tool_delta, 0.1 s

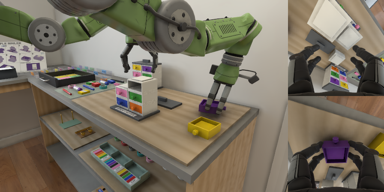R 247 232 580, -18 98 10, -50 0 -87, 62, tips 18 -39 146, 18 39 147, -18 39 147, -18 -39 147. L -17 111 677, 1 99 11, -99 0 12, 85, tips 18 51 147, 18 -50 147, -18 -51 147, -18 51 147. Base. Camera 275, -1 32 95, 100 2 0

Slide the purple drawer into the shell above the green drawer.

R489502489502500508485t500504499i500492499m500492499r500508499 L480501511499502483501t500500500i500500500m500500500r500500500 B500500500
